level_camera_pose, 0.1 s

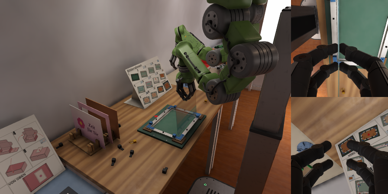R 221 433 1376, -4 99 16, -95 1 -32, 24, tips 18 -20 147, 18 20 147, -18 20 146, -18 -20 146. L 205 466 928, 11 99 -1, -80 9 59, 0, tips 19 4 146, 18 -8 146, -18 -7 147, -18 5 146. Base. Camera 668, -2 44 90, 100 3 0
R555608594496599516405501468024t500500500i500500500m500500500r500500500 L551616482511599499420509559000t500500500i500500500m500500500r500500500 B500500500

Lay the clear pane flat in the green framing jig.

Rt500499500i500501500 L551617482513599498420512559000t500484491i500522488m500526485r500477487
